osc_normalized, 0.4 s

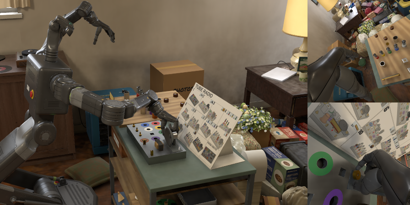R 512 -468 60, -14 -37 -92, 93 -37 1, 17, tips 12 24 124, 19 68 125, 7 45 69, -10 42 61, -21 40 56. L 434 192 404, 0 0 -100, -100 0 0, 96, tips 15 12 123, 21 -106 124, 4 -106 125, -13 -107 122, -28 -104 102. Base. Camera -414 -1998 1006, 44 81 -39, 88 -47 1

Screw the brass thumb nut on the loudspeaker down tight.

[0.000, 0.000, 0.000, 0.000, 0.000, 0.000, 1.00, -0.019, 0.082, -0.002, 0.024, -0.084, -0.007, 0.000, 0.000, 0.000, 0.000, 0.000, 0.000, 0.000, 0.000, 0.000, 0.000, 0.000, 0.000, 0.000, 0.000, 0.000, -1.00, 0.000, 0.000, 0.000, 0.000, 0.000, 0.000, 0.000, 0.000, 0.000, 0.000, 0.000, 0.000, 0.000, 0.000, 0.000, 0.000, 0.000, 0.000]
